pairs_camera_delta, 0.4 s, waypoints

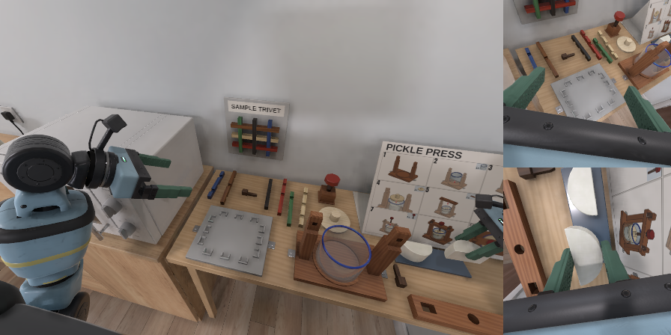R 556 204 518, -21 71 67, 20 -64 74, 38. L -174 20 452, 65 13 75, 61 50 -62, 110. Base. Camera 591, 0 -77 -64

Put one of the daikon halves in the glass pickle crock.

R: position x=-119 y=-30 z=-95 rotation rx=+3.7 ry=+1.1 rz=-0.2 grip=-6 | L: position x=+0 y=+0 z=-1 | base forward=+0 left=+0 turn_left=+0.0
